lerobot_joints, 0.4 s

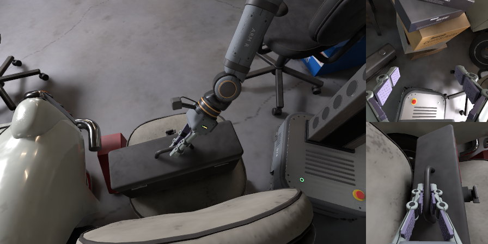R joints -38 48 75 -53 -15 -22, 306 -625 668, 63 -44 -64, -77 -49 -42, 12. L joints -46 26 122 22 -32 -149, 341 240 741, 64 -19 -74, 18 -90 39, 106. Torso joints 714. Camera 495 -504 1222, -44 -20 -87, -30 95 -7
{"right_j1.pos": -38.2, "right_j2.pos": 48.2, "right_j3.pos": 74.8, "right_j4.pos": -52.6, "right_j5.pos": -15.3, "right_j6.pos": -22.2, "right_grip.pos": 11, "left_j1.pos": -45.8, "left_j2.pos": 26.0, "left_j3.pos": 121.6, "left_j4.pos": 22.0, "left_j5.pos": -31.8, "left_j6.pos": -149.3, "left_grip.pos": 100, "t1.pos": 713.9}

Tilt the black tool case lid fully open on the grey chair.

{"right_j1.pos": -39.7, "right_j2.pos": 50.7, "right_j3.pos": 79.8, "right_j4.pos": -30.1, "right_j5.pos": -22.2, "right_j6.pos": -47.2, "right_grip.pos": 0, "left_j1.pos": -45.8, "left_j2.pos": 26.0, "left_j3.pos": 121.5, "left_j4.pos": 22.2, "left_j5.pos": -31.7, "left_j6.pos": -149.4, "left_grip.pos": 100, "t1.pos": 714.2}
